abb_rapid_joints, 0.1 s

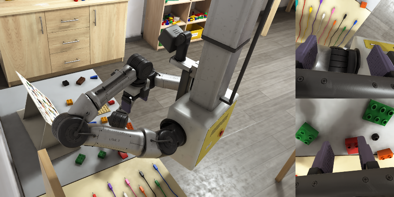R joints 83 -13 -99 98 82 -83 123, 305 189 55, 0 0 -100, -20 -98 0, 46. L joints 127 54 -63 136 149 -108 98, 200 222 427, 1 1 -100, 1 -100 -1, 94. Torso joints 201. Base. Camera -317 916 1182, 42 -64 -64, -77 -62 11
T_ROB_R: MoveAbsJ [82.8,-12.6,-99.2,98.0,82.0,-83.3,123.2], vmax, fine, tool0;
T_ROB_R: g_MoveTo 45.6;
T_ROB_L: MoveAbsJ [127.4,54.2,-62.9,136.1,149.3,-108.1,98.2], vmax, fine, tool0;
T_ROB_L: g_MoveTo 94.0;
Set_torso [201.0];
Set_base [0.0,0.0,0.0];

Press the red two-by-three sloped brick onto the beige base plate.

T_ROB_R: MoveAbsJ [82.6,-13.7,-99.4,102.1,81.4,-84.4,128.6], vmax, fine, tool0;
